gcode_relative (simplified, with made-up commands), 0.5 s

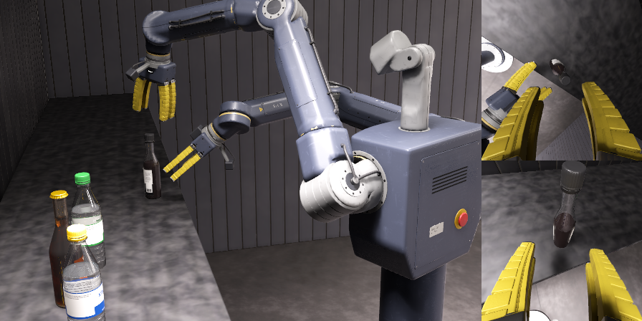R 640 259 1191, 59 49 -64, 64 -77 0, 89. L 668 302 1357, 25 2 -97, 90 37 24, 71. Camera -776 1113 1697, 76 -59 -28, -62 -79 -3

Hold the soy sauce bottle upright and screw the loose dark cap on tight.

M2
